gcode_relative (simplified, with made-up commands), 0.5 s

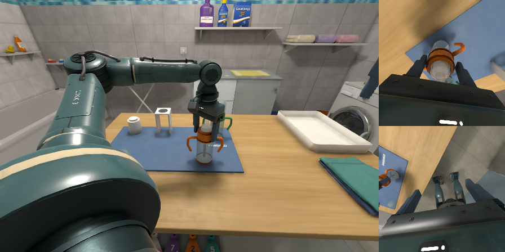R 416 -3 369, 0 0 -100, 0 -100 0, 110. L 425 367 134, 0 0 -100, -5 100 0, 71. Base. Head 49 31. Camera 89 68 432, 57 64 -51, 75 -66 0

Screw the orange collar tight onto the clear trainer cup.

T2 G91 G1 X-0.3 Y0.2 Z1.3 A0.0 B0.1 C56.3 S70.7
